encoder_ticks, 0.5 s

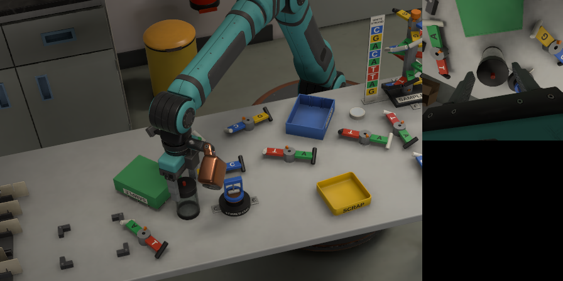R joints 20 23 74 1 82 -92, 844 -278 95, 0 1 -100, -95 31 0, 74. Camera 1972 111 1253, -73 -20 -65, -19 98 -9
2272,2314,2888,2056,2986,1004,74

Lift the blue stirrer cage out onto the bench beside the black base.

2298,2278,2907,2215,2979,1116,74
